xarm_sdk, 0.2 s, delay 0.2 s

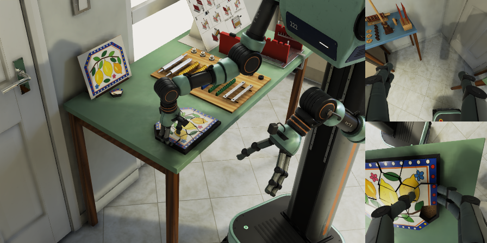R 460 -249 35, -15 -6 -99, 90 40 -16, 41, tips 0 -29 145, 12 29 147, -12 29 147. L 470 250 298, 71 1 -70, -6 -100 -8, 126, tips 0 75 145, 12 -74 147, -12 -74 147. Base. Camera 1039 883 1130, -37 -68 -63, -88 47 2
right.set_servo_cartesian([459.7, -248.9, 34.7, -170.7, 0.0, 114.1])
right.set_gripper_position(276)
right.move_thumb(0.0, -29.1, 145.5)
right.move_index(11.5, 29.1, 146.6)
right.move_middle(-11.5, 28.9, 146.9)
left.set_servo_cartesian([470.4, 249.7, 298.4, -173.9, -45.1, -8.0])
left.set_gripper_position(850)
left.move_thumb(0.0, 75.1, 145.4)
left.move_index(11.5, -74.1, 146.5)
left.move_middle(-11.5, -74.1, 146.5)
base.move(0.0, 0.0, 0.0)

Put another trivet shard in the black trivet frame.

right.set_servo_cartesian([459.9, -248.7, 35.1, -170.7, -0.1, 114.1])
right.set_gripper_position(322)
right.move_thumb(0.0, -33.1, 145.5)
right.move_index(11.5, 32.6, 146.5)
right.move_middle(-11.5, 32.5, 146.9)
left.set_servo_cartesian([470.4, 249.7, 298.4, -173.8, -45.1, -8.0])
base.move(0.0, -0.1, 0.0)
